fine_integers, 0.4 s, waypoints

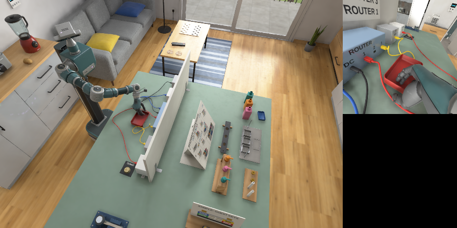R 647 24 872, 39 12 -91, 29 -96 0, 31, tips 15 23 124, 25 70 125, 8 69 125, -10 40 62, -22 39 56. Base. Camera 1423 -774 2289, -31 51 -80, 86 52 -1
64651,2435,87236,-29835,-4363,-6351,3145,1541,2326,12444,2503,6999,12521,806,6942,12533,-1013,3993,6159,-2164,3936,5553,0,0,0

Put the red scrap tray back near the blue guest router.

64691,2478,87807,-29834,-4361,-6354,3150,1533,2414,12448,2402,7035,12532,639,7050,12547,-1013,4006,6652,-2071,3866,5868,-3,4,-7
